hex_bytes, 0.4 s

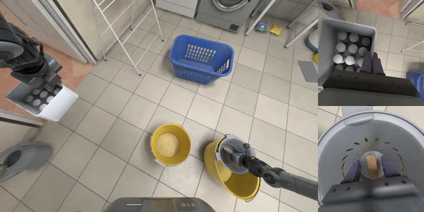R 499 862 -6, -4 93 38, 99 0 10, 60. L -377 353 230, -39 90 20, 45 0 89, 8. Base. Head 0 69. Camera 1096, 0 93 36, 100 0 0

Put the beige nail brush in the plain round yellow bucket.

72F801A1280B802800C98800800800800800800FF5800800800800800
